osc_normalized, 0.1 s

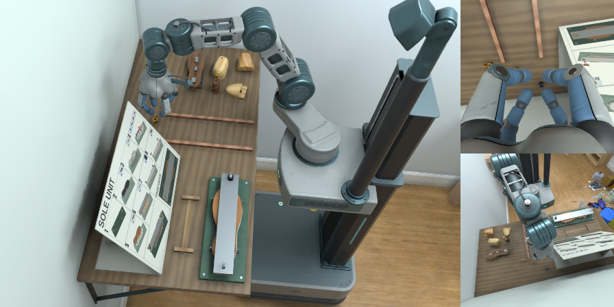R 586 -29 162, 2 2 -100, 80 61 3, 30, tips 0 -25 157, 25 0 157, 0 24 157, -25 0 157. Base. Camera 364 986 1357, -1 -58 -81, -100 -7 7

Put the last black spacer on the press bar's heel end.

[0.124, -0.005, -0.082, 0.008, 0.003, 0.041, 0.62, 0.000, 0.000, 0.000, 0.000, 0.000, 0.000, 0.000, 0.000, 0.000, 0.000, 0.000, 0.000, 0.000, 0.000, 0.000]
